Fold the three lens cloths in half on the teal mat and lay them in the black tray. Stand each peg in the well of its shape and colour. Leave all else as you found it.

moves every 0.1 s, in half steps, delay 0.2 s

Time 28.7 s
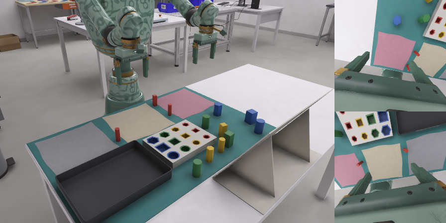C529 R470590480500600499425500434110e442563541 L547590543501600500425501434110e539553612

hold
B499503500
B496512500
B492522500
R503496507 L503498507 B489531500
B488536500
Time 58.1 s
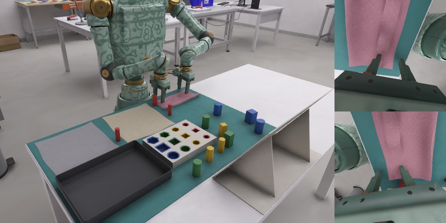C529 R493649554494600506566508426050e428614566 L526649584495600506434492574050e563589644

hold
R497504503 L497506503
R495504504 L495506504
R494504507 L492506508
R491504510 L490506511
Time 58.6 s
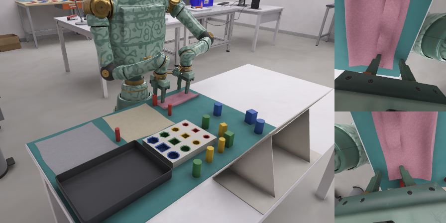C529 R492649554495600505566508425050e428614566 L526649584495600506434492574050e563589644

R488504512 L489506514
R488504512 L487504515
R490504513 L489504514
R490504513 L490504513
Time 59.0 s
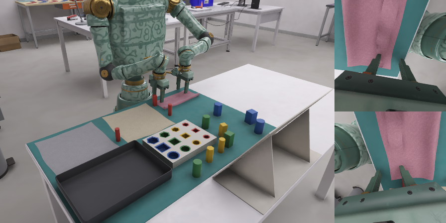C529 R491649556495600505566507426050e426614567 L525649585495600505434493575051e563590645

R491504510 L492504512
R492504508 L493504510
hold
hold
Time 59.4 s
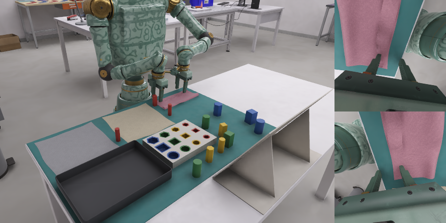C529 R490649557495600505566507426050e424615568 L523649587495600506434493575050e563590645

hold
R497496503 L498498505
R498488501 L499488503
R504476494499500498500e501492462 L503478497500500500500
R509470490497500497497e504488455 L509472490497500497497
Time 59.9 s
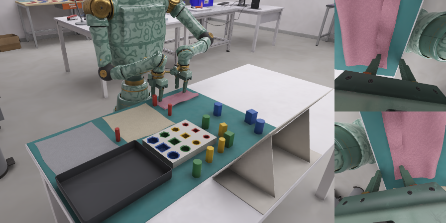C529 R489648558495600505566508426050e424615567 L523649587495600506434492575050e563590646

R515476480e514488463 L516476482
R525484472499500498500e523490479 L525484472498500496500
R531490467498500496500e528492490 L529490466497500497500
R530494465497500497500 L530494465
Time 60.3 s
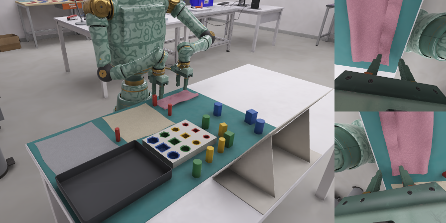C529 R491643555496600504566505425047e425613560 L525644585496600505434494575047e565587644

R531498467497500497500 L532496464497500497500
R530500465497500497500 L532500464497500497500
R530504465497500497500 L530504465497500497500
R530506465497500497500 L530506465497500497500
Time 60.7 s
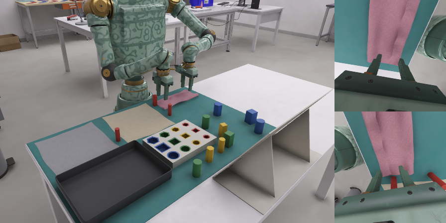C529 R498642548498600502566503425047e432611558 L532643578498600503434496575047e565585641

R528510470497500497500 L528510468497500497500
R524516474 L524516474
R515524485 L513524485
R506530493e505504522 L506528493
